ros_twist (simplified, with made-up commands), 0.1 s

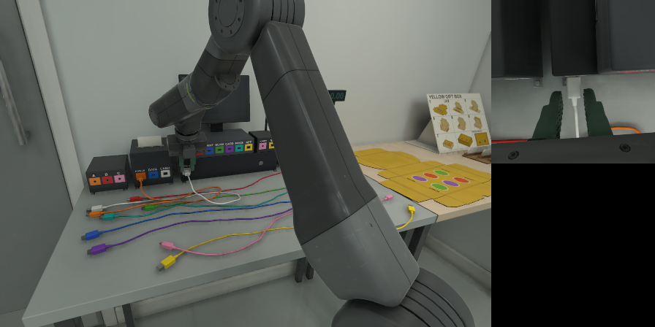R 701 175 865, 35 2 -94, 6 -100 0, 22. Base. Camera -60 241 1195, 87 -31 -39, -32 -95 3

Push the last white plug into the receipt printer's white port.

twist: {linear: {x: -0.068, y: 0.046, z: 0.066}, angular: {x: -0.01, y: 0.01, z: 0.71}}
gripper: {position: 0.022}
cmd_vel: {linear: {x: 0.000, y: 0.000}, angular: {z: 0.00}}
